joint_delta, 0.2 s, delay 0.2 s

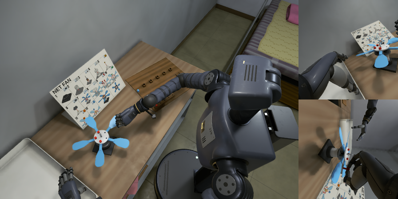R joints 24 40 -43 121 16 -48 -28, 548 -119 157, 77 -17 -61, 28 96 9, 2, tips 18 34 106, 19 57 108, 7 45 63, -10 43 56, -22 42 51. L joints 48 41 -46 64 120 -46 -56, 668 213 151, 16 -54 -82, -67 55 -50, 96, tips 15 12 123, 21 -106 124, 4 -106 125, -13 -107 122, -28 -104 102. Torso joints 723. Base. Camera 358 361 1088, 2 -57 -82, -99 -11 5

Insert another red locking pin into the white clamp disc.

R520333458385293552474498t501505498i500495498m500500500r500500500l501499501 B500500500
